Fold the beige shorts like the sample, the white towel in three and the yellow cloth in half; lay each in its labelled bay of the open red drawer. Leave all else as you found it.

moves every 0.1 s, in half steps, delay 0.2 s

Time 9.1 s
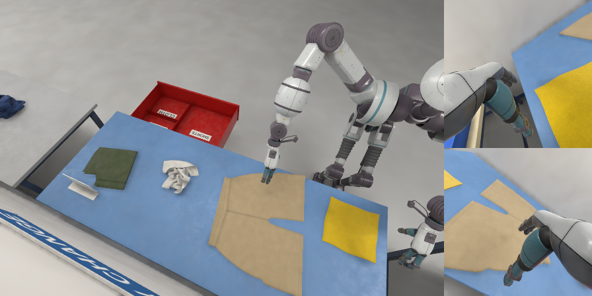C558 R564771387500600500464500407119t521486652i530630654m506630655e610632475 L701767287500600500536500593119t522514652i530370654m506370654e821747307

hold
R496494502500504500500
R488484504498510502500
R478468508498518504500
R468456512498524504500
R464448512496528506500
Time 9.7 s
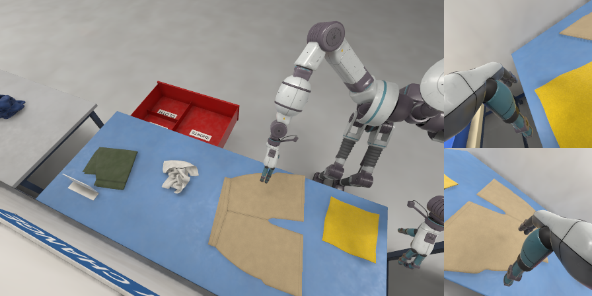C558 R562769387500600499460499408119t521486652i530630654m506630655e610631476 L701767287500600500536500593119t522514652i530370654m506370654e821747307

R462448512496530506500
R462448514496530506500
R462448514496528506500
R464448512498528506500
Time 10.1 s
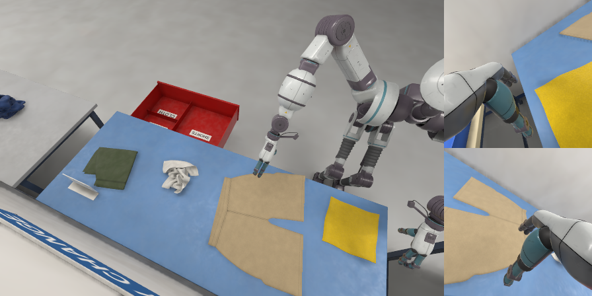C558 R553757390495600497440495420119t521486652i530630654m506630655e619622475 L701767287500600500536500593119t522514652i530370654m506370654e821747307

R462448512498530506500
R466454508498526506500e530474484
R472464508498520506500e516490506
R476470510498518504500e508496516
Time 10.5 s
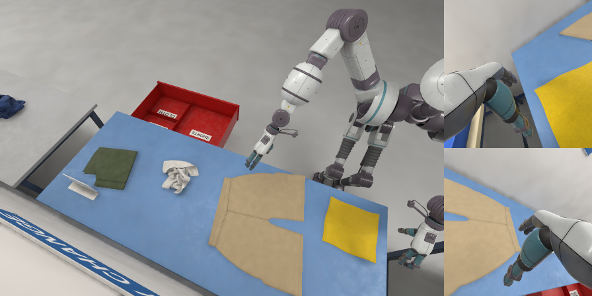C558 R545746392491599496425491434119t521486652i530630654m506630655e626616471 L701767287500600500536500593119t522514652i530370654m506370654e821747307

R476468510498518504500e508498520
R472460510496522504500e508498522
R466452510496526506500e506502528
R462448510498530506500e498508540
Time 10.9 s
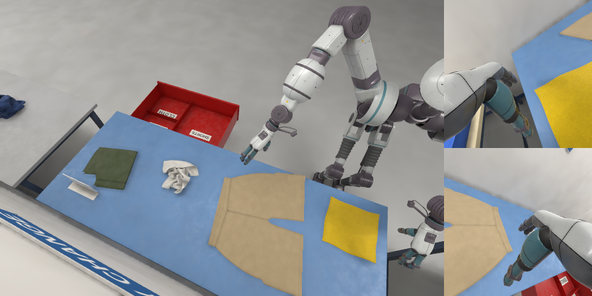C558 R540739395488599496417487446119t521486652i530630654m506630655e628615474 L701767287500600500536500593119t522514652i530370654m506370654e821747307

R462448512498530506500e490518550
R462450514496530506500e484526556
R462450514496530506500e480532554
R462448512496530506500e474536550
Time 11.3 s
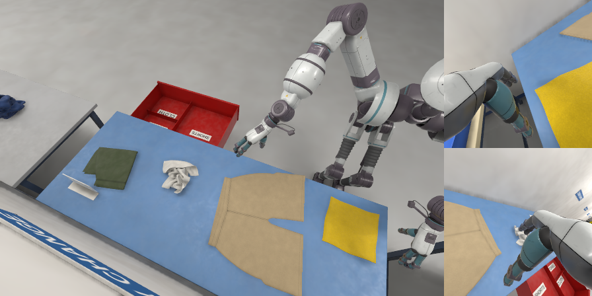C558 R533730397483599497409483462119t521486652i530630654m506630655e628617481 L701767287500600500536500593119t522514652i530370654m506370654e822747307

R462448510498528506500e472540544
R462450510498528506500e468542538
R464454510498528506500e466544530
R468460510498524506500e468540524
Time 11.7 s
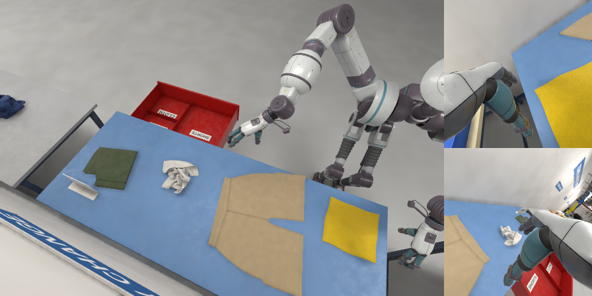C558 R524718400479598498403479485119t521486652i530630654m506630655e621626494 L701767287500600500536500593119t522514652i530370654m506370654e821747307

R478472506498516504500e474534518
R488486502500508502500e486518508
hold
R500500500
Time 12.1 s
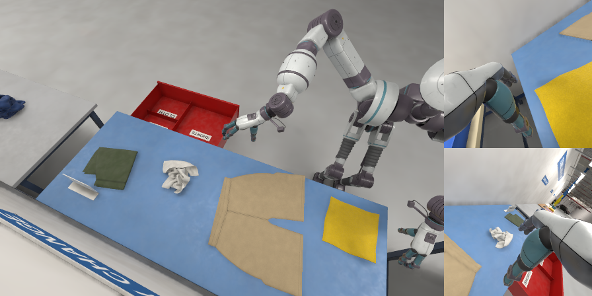C558 R519711401476597499403476498119t521486652i530630654m506630655e616632497 L701767287500600500536500593119t522514652i530370654m506370654e821747307

hold
hold
B500499500
B501496500
B501493500
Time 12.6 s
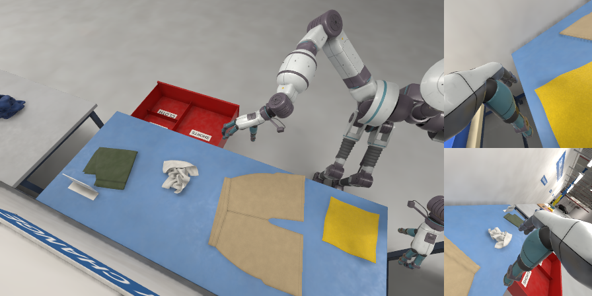C558 R518711401476597500403476498119t521486652i530630654m506630655e616633497 L701767287500600500536500593119t522514652i530370654m506370654e821747307

B502491500
B502489500
B502486500
B503484500
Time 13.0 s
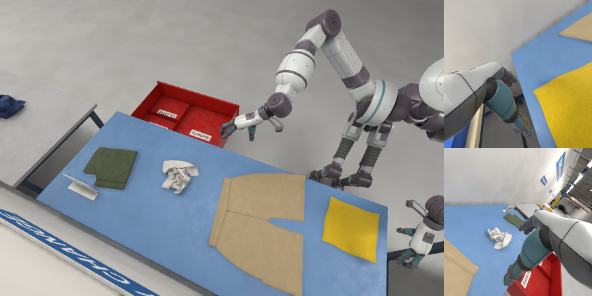C558 R516711401476597500403476498119t521486652i530630654m506630655e614633498 L699767288500600500536500593119t522514652i530370654m506370654e819747308

B503481500
B504479500
B504477500
B505475500
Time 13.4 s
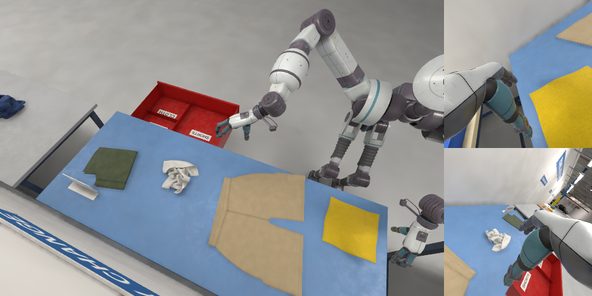C558 R509711403476597500403476498119t521486652i530630654m506630655e605633500 L691767289500600500536500593119t522514652i530370654m506370654e810747310

B505473500
B505471500
B505469500
B506467500
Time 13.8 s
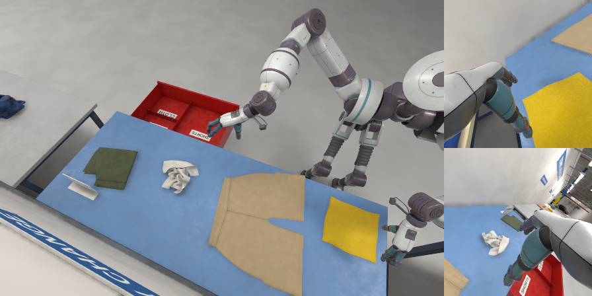C558 R499711405476597500403476498119t521486652i530630654m506630655e597633501 L682767291500600500536500593119t522514652i530370654m506370654e802747311

B506466500
B506464500
B507463500
B507462500
